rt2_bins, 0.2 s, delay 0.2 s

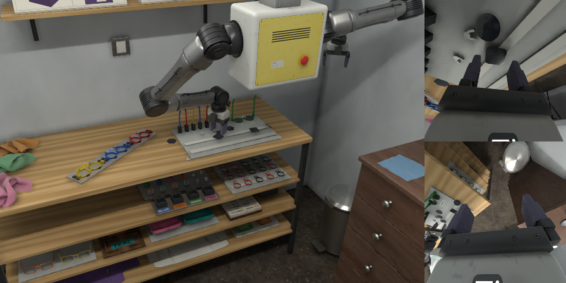R 241 -520 306, 0 0 -100, -57 -82 0, 94. L 275 98 58, 0 0 -100, -89 -46 0, 53. Base. Camera -1198 810 959, 78 -36 -51, -42 -91 0

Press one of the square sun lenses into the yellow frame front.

0 128 128 128 128 128 128 0 128 128 116 128 128 128 121 128 128 128
